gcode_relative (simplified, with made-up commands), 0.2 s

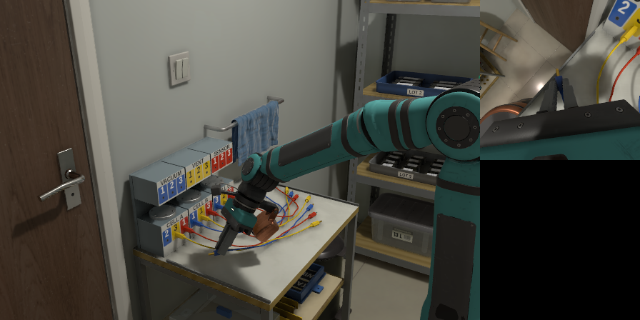R 602 169 76, 11 52 -84, 96 -29 -6, 12. Base. Camera -283 763 769, 74 -55 -39, -61 -79 -2

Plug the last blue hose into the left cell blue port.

G91 G1 X12.2 Y6.4 Z4.9 A0.3 B0.7 C-7.8 S0.4
